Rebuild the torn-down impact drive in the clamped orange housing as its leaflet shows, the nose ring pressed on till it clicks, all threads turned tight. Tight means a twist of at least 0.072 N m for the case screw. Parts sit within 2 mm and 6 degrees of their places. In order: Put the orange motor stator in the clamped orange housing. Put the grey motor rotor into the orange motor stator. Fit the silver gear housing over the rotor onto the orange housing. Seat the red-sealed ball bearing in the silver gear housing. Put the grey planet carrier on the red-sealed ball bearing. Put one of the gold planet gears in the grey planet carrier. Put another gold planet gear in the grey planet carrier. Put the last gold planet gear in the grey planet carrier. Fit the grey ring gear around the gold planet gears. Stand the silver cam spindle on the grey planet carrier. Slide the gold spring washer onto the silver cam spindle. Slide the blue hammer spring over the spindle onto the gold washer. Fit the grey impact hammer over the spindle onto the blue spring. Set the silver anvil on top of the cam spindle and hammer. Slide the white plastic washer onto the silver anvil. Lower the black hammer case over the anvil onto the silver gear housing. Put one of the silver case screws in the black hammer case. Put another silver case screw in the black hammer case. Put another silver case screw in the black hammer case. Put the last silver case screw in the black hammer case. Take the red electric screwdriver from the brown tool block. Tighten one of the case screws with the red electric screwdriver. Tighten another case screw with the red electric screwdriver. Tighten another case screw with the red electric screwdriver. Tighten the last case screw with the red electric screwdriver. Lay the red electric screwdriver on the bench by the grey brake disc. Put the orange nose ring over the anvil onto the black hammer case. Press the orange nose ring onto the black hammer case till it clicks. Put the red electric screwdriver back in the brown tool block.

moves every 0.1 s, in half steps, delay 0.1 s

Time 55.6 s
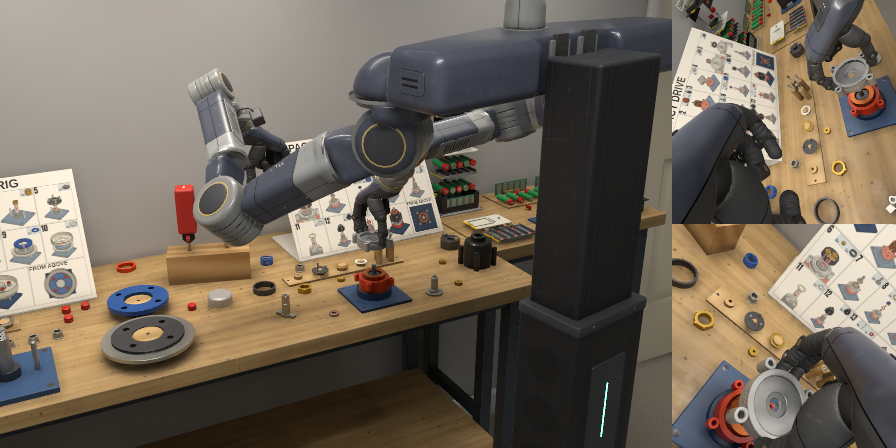C520 R515647623503600494451506587059t515508625i524582625m507582626r490543556l478542551e592589646 L463613616500600500426500432018t517476606i517429608m506457575r490460566l479461560e454598535

R504528500t502515499m499493499
R502508499500500500500
hold
hold
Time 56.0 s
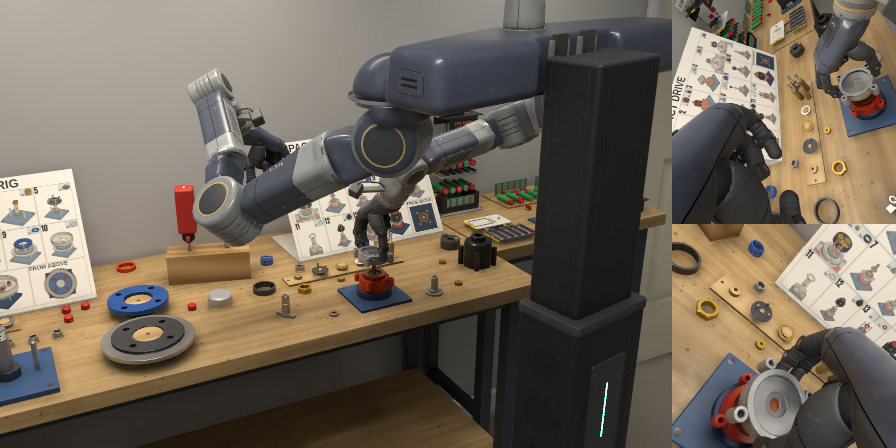C520 R516654623503600494451507587059t516508625i523582625m506582626r490543556l478542551e593592645 L463613616500600500426500432018t517476606i517429608m506457575r490460566l479461560e454598535

R502506499504500498500
R503518501504498495500
R504522498503498496500
R504520498
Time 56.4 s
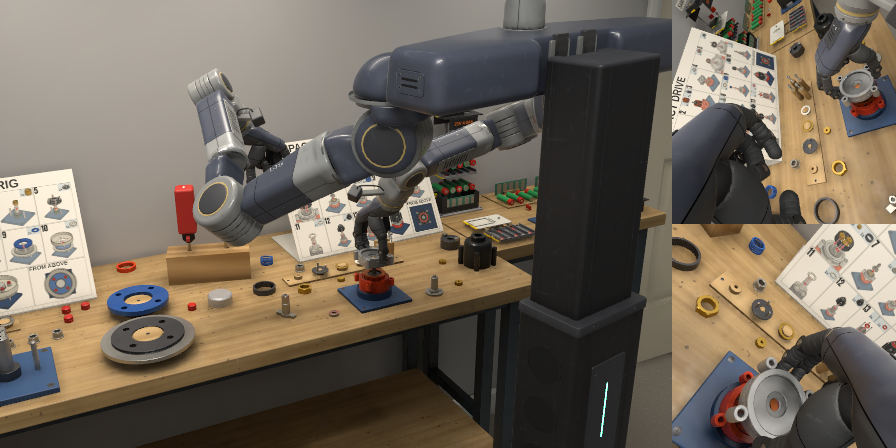C520 R516656624505600496451506587059t516508625i523582625m506582626r490543556l478542551e592592645 L463613616500600500426500432018t517476606i517429608m506457575r490460566l479461560e454598535

R502520499502500499500
R502522499
R502522499t500515499m501493499
R502516499
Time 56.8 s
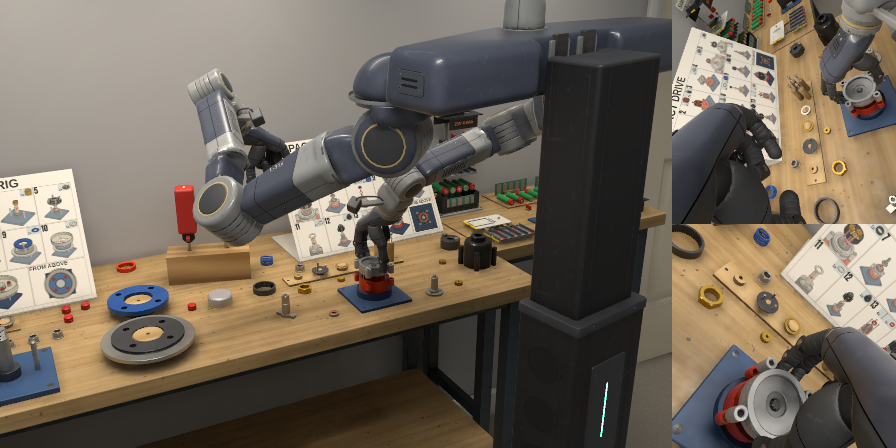C520 R516661624506600497451506587059t516508625i523582625m506582626r490543556l478542551e591595644 L463613616500600500426500432018t517476606i517429608m506457575r490460566l479461560e454598535

R502508499
hold
hold
hold
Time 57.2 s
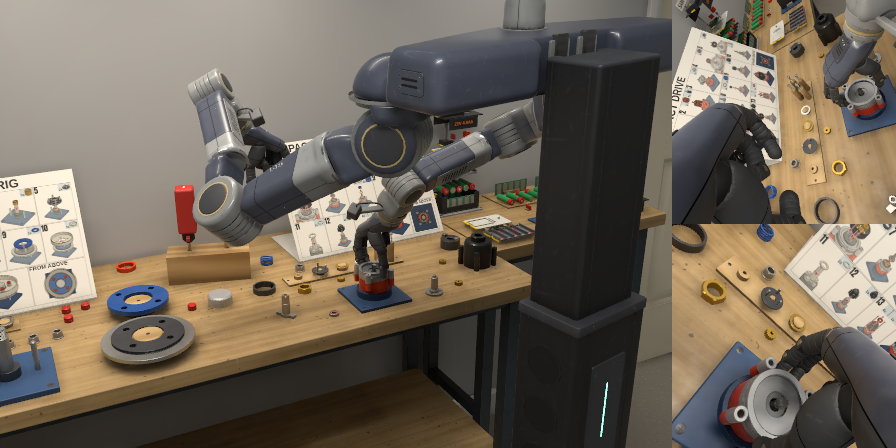C520 R516664624506600497451506587059t516508625i523582625m506582626r490543556l478542551e592596643 L463613616500600500426500432018t517476606i517429608m506457575r490460566l479461560e454598535

Rt500508500i500496500m500496500 L517524493500494500500
Rt501500500i500499500m500499500 L531550485500490500500
Rt500498500i500501500m500501500 L541570480500486500500
Rt500498500i500503500m500503500 L547582478500484500500
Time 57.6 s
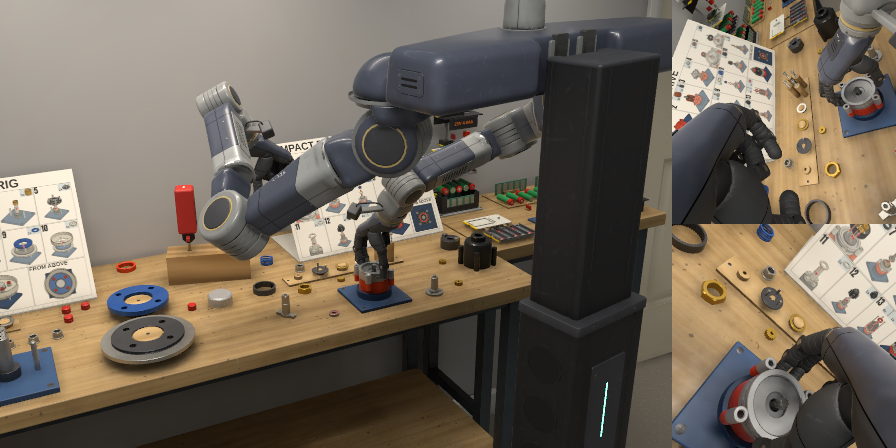C520 R516664624506600497451506587062t516506625i524583625m506583626r490543556l478542551e592596643 L467620614500600500430500429018t517476606i517429608m506457575r490460566l479461560e456603532

Rt500497500i500504500m500504500 L550588479500482500500
R502496499t500494500i500509500m500509500r500499502l500499501 L550588479500482500500e553562455
R503492501t499496500i500507500r500500504l501497503 L551588476500482500500e559560454
R503486501m500505499r500499504l500499503e498488505 L551588476500482500500e570560457
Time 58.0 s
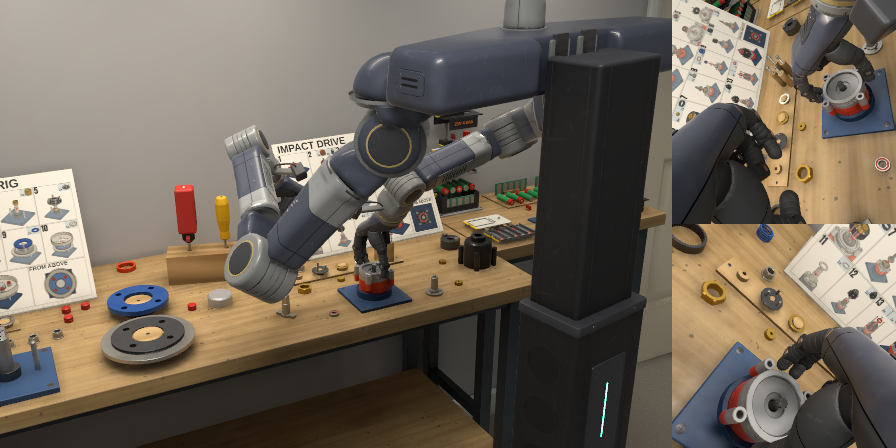C520 R516663623506600497451506587074t516501625i524590626m506590626r490542557l478541552e592596643 L477640610500600500440500420018t517476606i517429608m506457575r490460566l479461560e467618523

R504466500500498500500m500501499l501499505e501478511 L552588478500482500500e579558461
R509446504500494500500t500501500r500497504l501499504e510472515 L550588479501484502500e589552462
R520442516501484502500r500498504l501499504e541462521 L546586479501484502500e596546468
R533446527499472503500r500499505l500500502e568454524 L540582482500486500500e597536476
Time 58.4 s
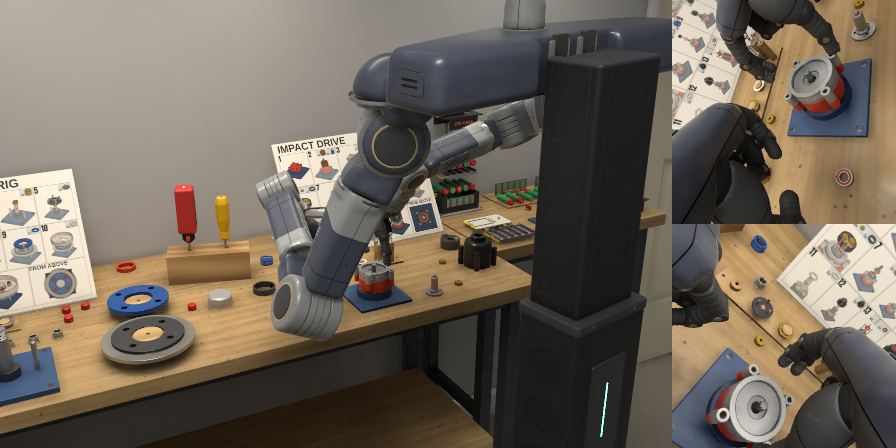C520 R517654625506600497447506585076t515501625i524592625m506592625r490540562l479539557e593592645 L488660605500600500452500412018t517476606i517429608m506457575r490460566l479461560e484631513

R543452533498466501500r500500502l500500502e587450521 L528568489500492500500e575524486
R544454535498464501500r500500502e592448513 L517550493500496500500
R542456534499464503500e594448505 L507528496
R540456535501466502500e590446498
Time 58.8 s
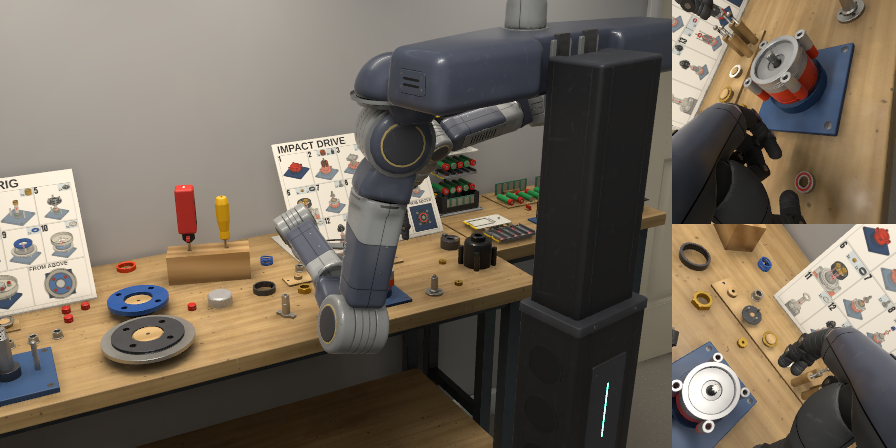C520 R526644632505600498428505569076t515501625i524592625m506592625r490540566l478539560e610581650 L493674603501600500457500410018t517476606i517429608m506457575r490460566l479461560e502637509

R542456534501466502500e584440490
R541456532499464503500e580436483
R542456534498464501500
R542454534498466501500
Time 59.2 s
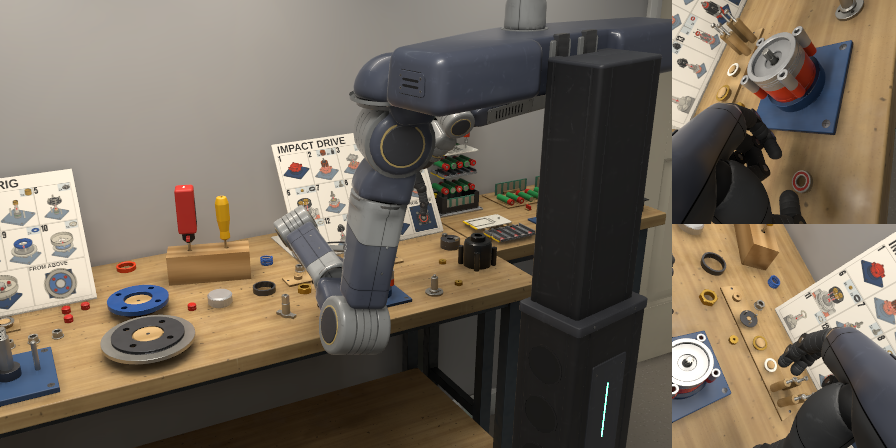C520 R536633641504600499410504544076t515501625i524592625m506592625r490540566l479539560e633564646 L493674603500600500457500410018t517476606i517429608m506457575r490460566l479461560e503637509

R542456534499466503500
R540456535501464502500
R539456533501464502500
R541456532498464501500
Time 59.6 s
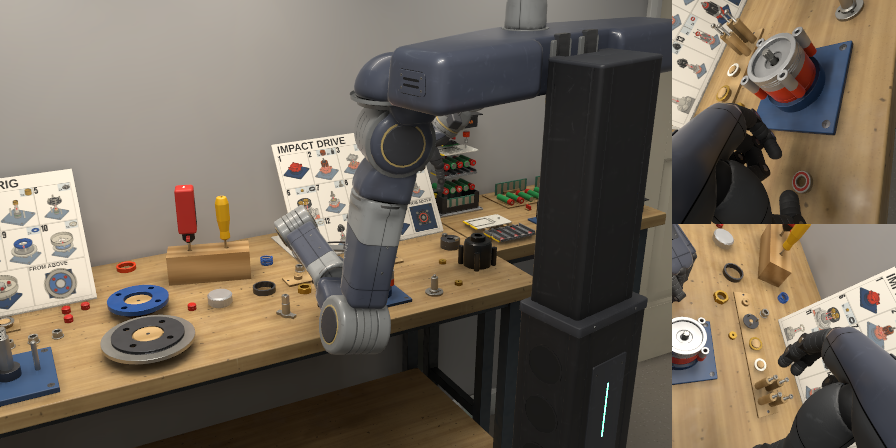C520 R544625648503600500403502522076t515501625i524592625m506592625r490540566l479539560e643556641 L493674603500600500457500410018t517476606i517429608m506457575r490460566l479461560e503637509

R541458532498464501500
R539458529499466503500
R531464524499470503500
R523472517500478500500
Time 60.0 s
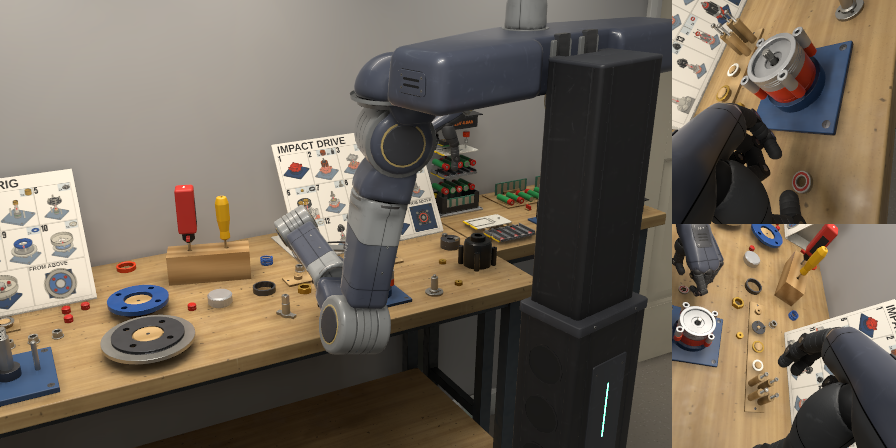C520 R553615656500600500400500497076t515501625i524592625m506592625r490540566l479539560e651561636 L493674603500600500457500410018t517476606i517429608m506457575r490460566l479461560e503637509

R513486507500488500500
R504494500
hold
hold
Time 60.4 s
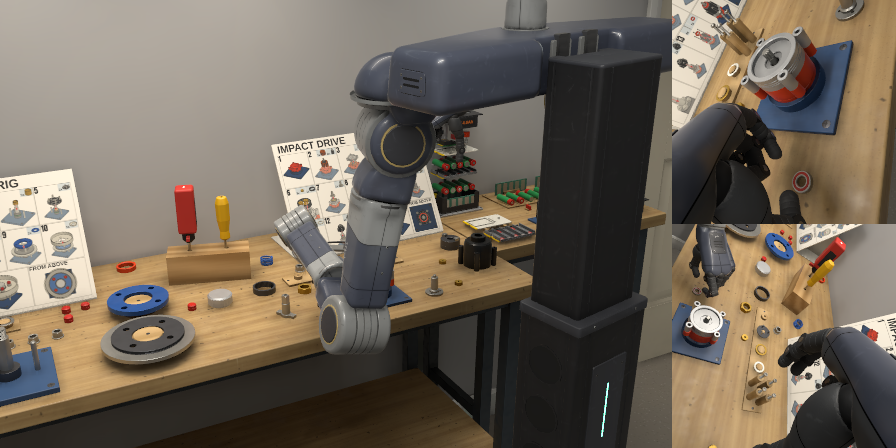C520 R555613658500600499401500489076t515501625i524592625m506592625r490540566l479539560e652563635 L493674603500600500457500410018t517476606i517429608m506457575r490460566l479461560e503637509

R499500498
Rt500499500i499502500m500494499e495490503
Rt500494500i496507500m499474491
Rt500490499i494511499m499460474
Rt500489498i493510498m500462460
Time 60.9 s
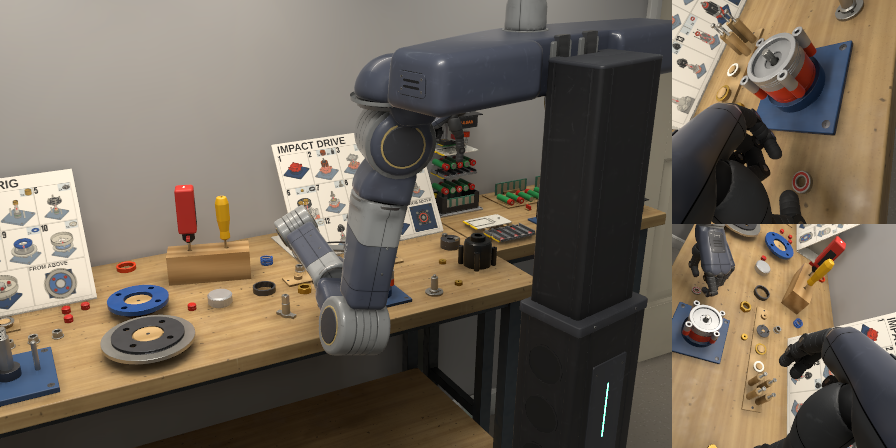C520 R555613658500600499401500489074t515499625i522595626m506582623r490540566l479539560e652562635 L493674603500600500457500410018t517476606i517429608m506457575r490460566l479461560e502637509

Ri498506499m499480462
Ri498503499m501492478
Rt500498500i498500500m501498493
Rm500499497
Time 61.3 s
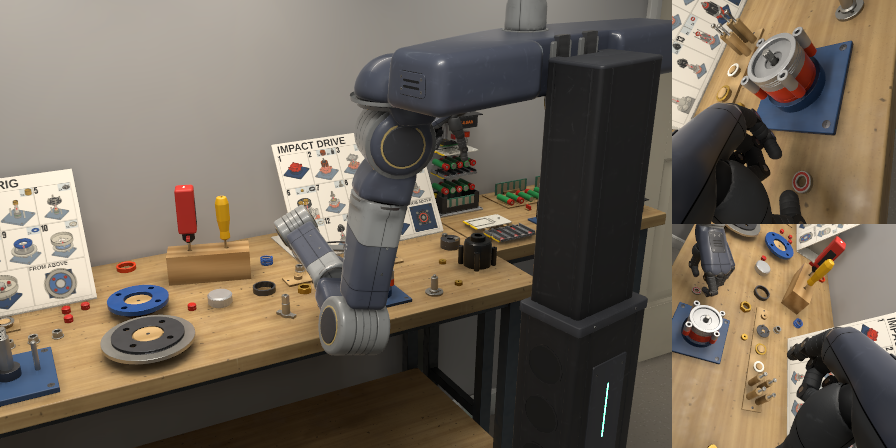C520 R555613658500600499401500489071t515489623i517605624m506544578r490540566l479539560e652561635 L493674603500600500457500410018t517476606i517429608m506457575r490460566l479461560e502637509

hold
Rt500507502i499498501m500500498
Rt500512501i500489501 L500514496
Rt500511501i500489501 L500534496
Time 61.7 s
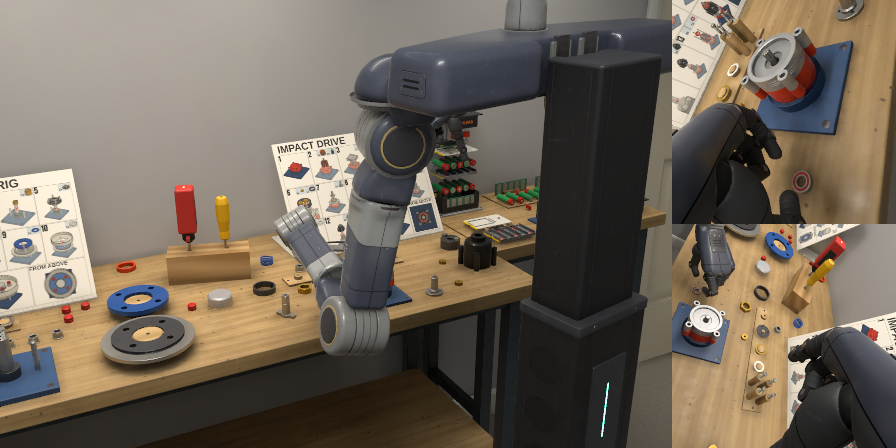C520 R555613658500600499401500489070t515489623i515604624m506543575r490540566l479539560e652562635 L493674603500600500457500410018t517476606i517429608m506457575r490460566l479461560e502637509

Rt500510499i500487496 L500540496
Rt500510494i500488488 L498534496
Rt500512486i501487483 L498520496
Rt501511484i501490487
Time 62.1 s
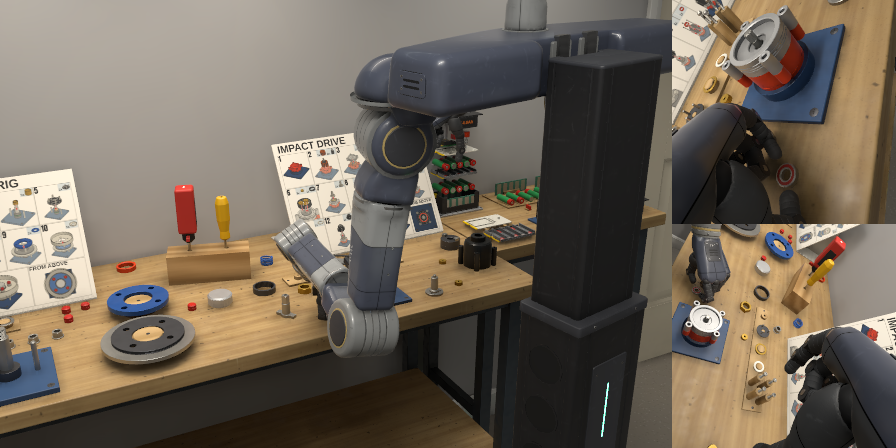C520 R555613658500600499401500489045t515505623i515585620m506543574r490540566l479539560e652562635 L493682603501600500457500410018t517476606i517429608m506457575r490460566l479461560e506638509

Rt501510488i501490494
Rt501512494i501491499
Rt500503498i500499499m500500499r500500499l500500499
Rt500501500i500498500m500501500r500501500
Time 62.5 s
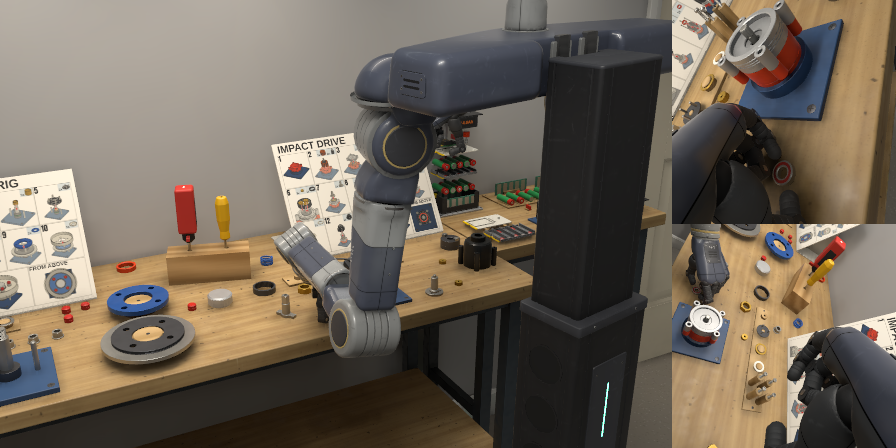C520 R555613658500600499401500489023t516520607i517571608m506543574r490540566l479539560e652562635 L493682603500600500457500410018t517476606i517429607m506457575r490460566l479461560e506638509

Rt500501500i500498500m500501500
Rm500500501l501500500
Ri500499500
Rt501503499i501497499m500500499r500500499 Li500501500
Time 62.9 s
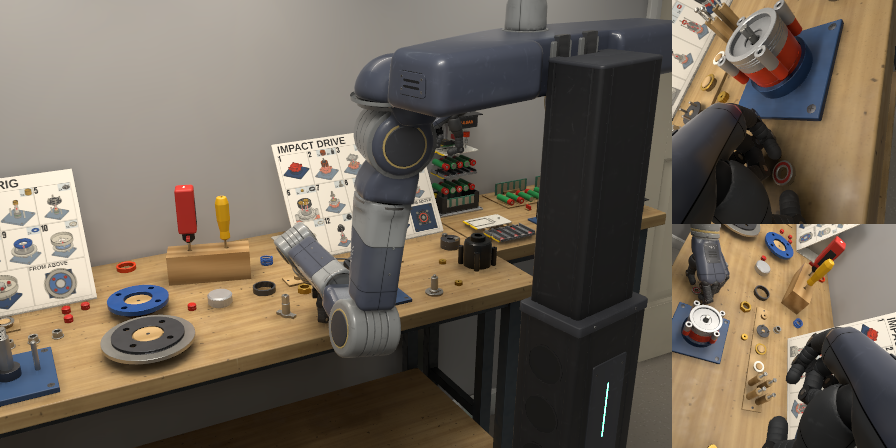C520 R555613658500600499401500489019t516523606i517569607m506544575r490541566l479539559e652562635 L493682603500600500457500410018t517476606i517429607m506457575r490460566l479461560e506638509

Rt500501500i500499500m500500499r500499500 Lt501495500i501505500
Rt500504499i500496499m500500498r500500498l500500499
Rt500501500i500499500m500500501r500499500l500500501 Li501505500
Ri500501501m500500501l500500501 Li500504500
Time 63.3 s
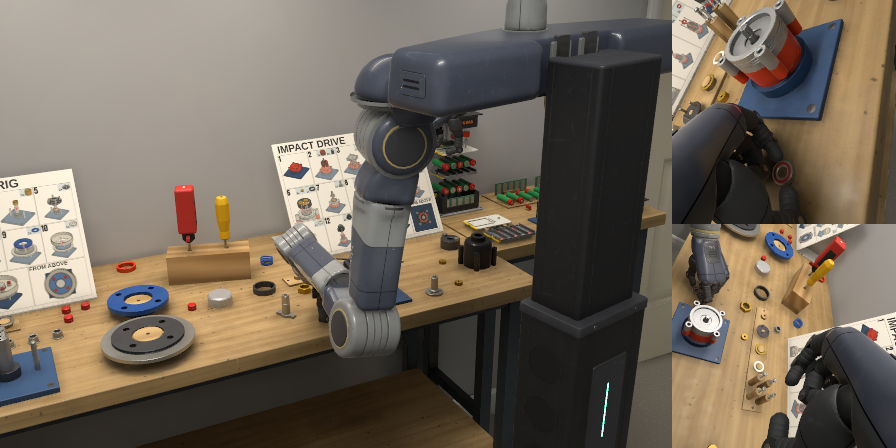C520 R555613658500600499401500489015t517526606i517566607m506544573r490540565l479539559e652562635 L493683603500600500457500410012t517472606i518434607m506457575r490460566l479461560e506638509

Rr500500501 Lt500499500i500504500
Lt500498500i500504500
Lt500497500i500504500
Lt500500499i500501500
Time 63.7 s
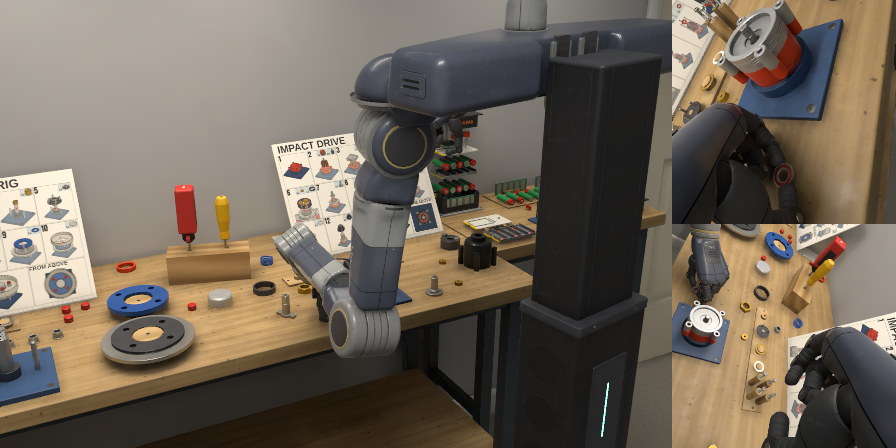C520 R555613658500600499401500489016t517525606i517568608m506544574r490540566l479539560e652562635 L493683603500600500457500410008t517471607i518438608m506457575r490460566l479461560e506638509

Lt500498499i500502499m500500498r500500498l500500498
Li501503498m500500497r500500497l501500497
L501496497t501496499i501504499m500500497r500500497
L501486497m500500497r500500497l501499497
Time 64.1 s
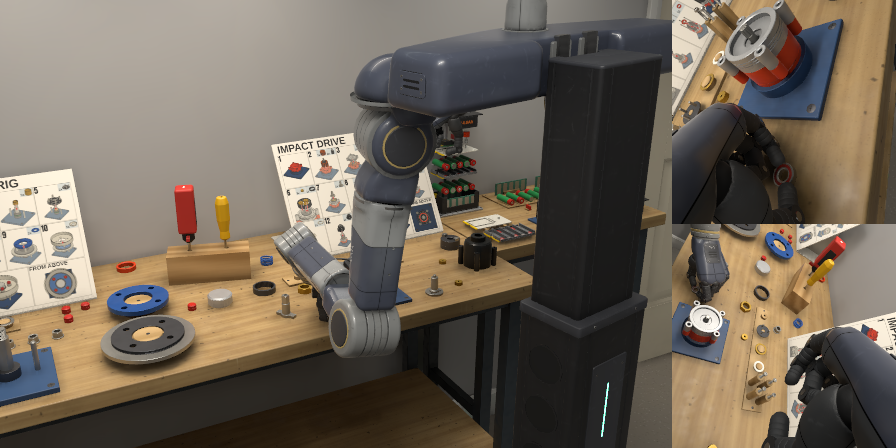C520 R555613658500600499401500489016t517525606i517568608m506544574r490540566l479539560e652562635 L493683603500600500457500410007t517470606i518438607m506457572r490460564l479461558e506638509

L501476497m500500497r500500497
L499468498t500496498i500504498m500500497r500500497l500500498
L499452498m500500497r500500497l500500498
L501432497
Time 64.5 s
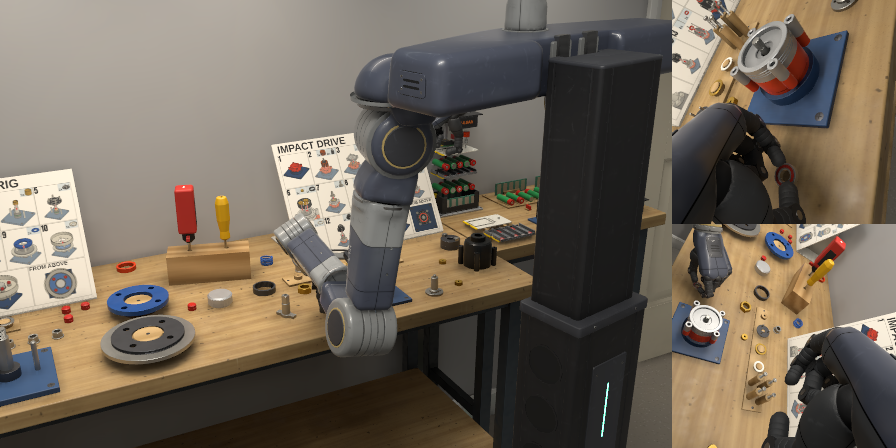C520 R555613658500600499401500489016t517525606i517568608m506544574r490540566l479539560e652562635 L493677603500600500457500410007t518469607i518438608m506456568r490460560l479460555e505638509

L510424506m500500497r500499498l500499498
L525424520
L542442539500500500500e435478531
L557470553m500499499r499499499l500499499e446478543
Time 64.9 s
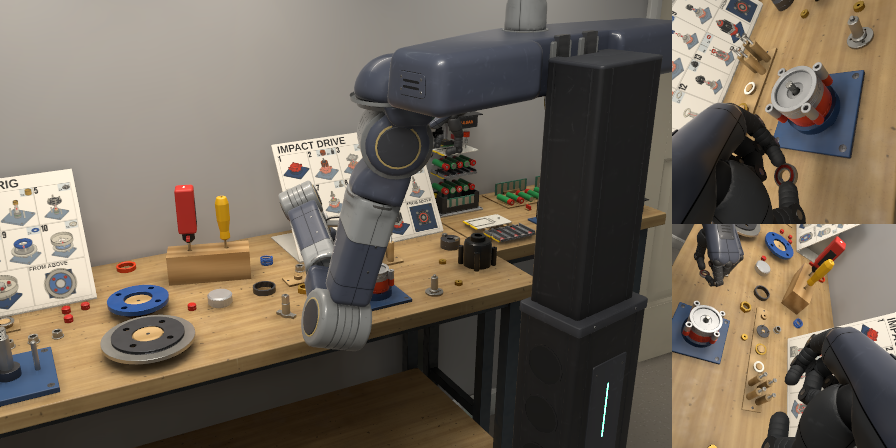C520 R555613658500600499401500489016t517525606i517568608m506544574r490540566l479539560e652562635 L497661606500600500457500410007t518469607i518438608m506456565r490459558l479459553e496636511

L564490558e461482553
L566498557
L555498550
L544498538
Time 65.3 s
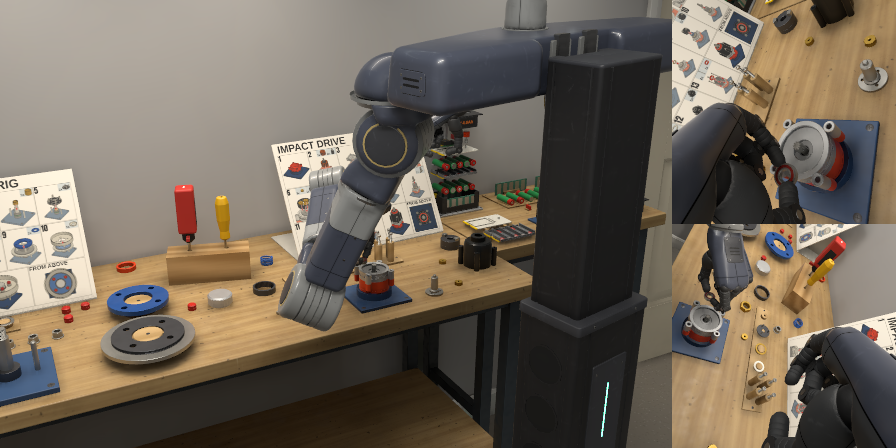C520 R555613658500600499401500489016t517525606i517568608m506544574r490540566l479539560e652561635 L511658619500600500457500410007t518469607i518438608m506456564r490458557l478458552e486631523

L526500522
hold
hold
hold
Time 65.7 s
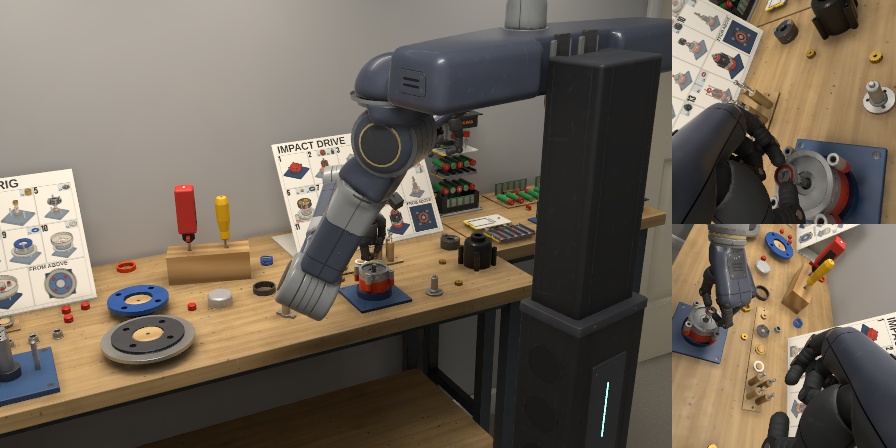C520 R555613658500600499401500489016t517525606i517568608m506544574r490540566l479539560e652561635 L515658624500600500457500410007t518469607i518438608m506456564r490458557l478458552e484630529

hold
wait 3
L498500496
hold
hold
